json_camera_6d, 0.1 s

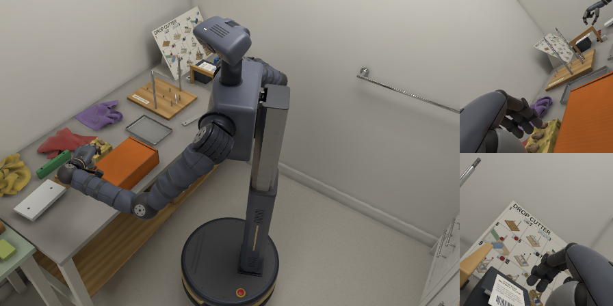R -42 -497 2170, -61 23 76, -57 -79 -23, 24, tips 15 27 124, 24 66 125, 6 66 125, -10 40 66, -22 39 60. L -547 28 1587, 0 26 97, -11 96 -26, 44, tips 15 -17 125, 21 -76 125, 4 -76 125, -13 -77 122, -27 -79 109. Base. Camera 1312, 4 -71 -70
{"right": {"position": [-0.042, -0.497, 2.170], "rotation": [-0.547, 0.574, -0.609, -0.575, -0.787, -0.226], "gripper": 0.024, "thumb": [0.015, 0.027, 0.124], "index": [0.024, 0.066, 0.125], "middle": [0.006, 0.066, 0.125], "ring": [-0.010, 0.040, 0.066], "little": [-0.022, 0.039, 0.060]}, "left": {"position": [-0.547, 0.028, 1.587], "rotation": [0.994, 0.103, -0.028, -0.107, 0.960, -0.259], "gripper": 0.044, "thumb": [0.015, -0.017, 0.125], "index": [0.021, -0.076, 0.125], "middle": [0.004, -0.076, 0.125], "ring": [-0.013, -0.077, 0.122], "little": [-0.027, -0.079, 0.109]}, "base": [0.000, 0.000, 0.000]}

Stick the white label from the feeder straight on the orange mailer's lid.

{"right": {"position": [-0.053, -0.483, 2.196], "rotation": [-0.547, 0.572, -0.611, -0.569, -0.790, -0.230], "gripper": 0.024, "thumb": [0.015, 0.027, 0.124], "index": [0.024, 0.066, 0.125], "middle": [0.006, 0.066, 0.125], "ring": [-0.010, 0.040, 0.066], "little": [-0.021, 0.039, 0.060]}, "left": {"position": [-0.548, 0.027, 1.587], "rotation": [0.994, 0.103, -0.029, -0.107, 0.960, -0.260], "gripper": 0.044, "thumb": [0.015, -0.017, 0.125], "index": [0.021, -0.077, 0.125], "middle": [0.004, -0.076, 0.125], "ring": [-0.013, -0.077, 0.122], "little": [-0.028, -0.079, 0.110]}, "base": [0.000, 0.000, 0.000]}
